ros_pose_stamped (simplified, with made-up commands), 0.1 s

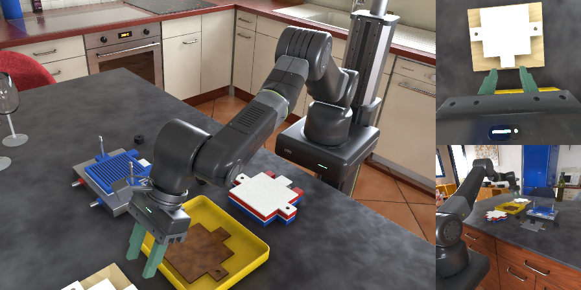R 890 45 92, 42 -6 -91, -13 -99 0, 42. Base. Camera 1164 431 628, -66 -54 -53, -65 76 4
pose: {position: {x: 0.8905, y: 0.0448, z: 0.0923}, orientation: {x: 0.974, y: -0.062, z: 0.216, w: 0.015}}
gripper: {position: 0.0422}
base: {forward: 0.0000, left: 0.0000, turn_left: 0.000}

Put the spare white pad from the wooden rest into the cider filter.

pose: {position: {x: 0.8955, y: 0.0440, z: 0.0807}, orientation: {x: 0.974, y: -0.062, z: 0.216, w: 0.015}}
base: {forward: -0.0001, left: -0.0001, turn_left: 0.000}
